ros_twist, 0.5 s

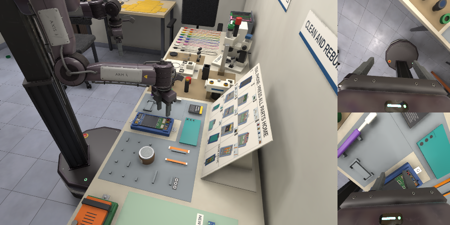R 394 -292 50, 0 0 -100, 43 -90 0, 48. L 269 149 163, 0 0 -100, 0 -100 0, 110. Base. Camera 200 -932 652, 24 70 -68, 95 -31 2

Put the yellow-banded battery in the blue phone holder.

right_twist: {linear: {x: 0.232, y: 0.011, z: -0.006}, angular: {x: 0.01, y: 0.00, z: -1.40}}
right_gripper: {position: 0.070}
left_twist: {linear: {x: 0.000, y: 0.000, z: 0.000}, angular: {x: 0.00, y: 0.00, z: 0.00}}
left_gripper: {position: 0.110}
cmd_vel: {linear: {x: 0.000, y: 0.000}, angular: {z: 0.000}}
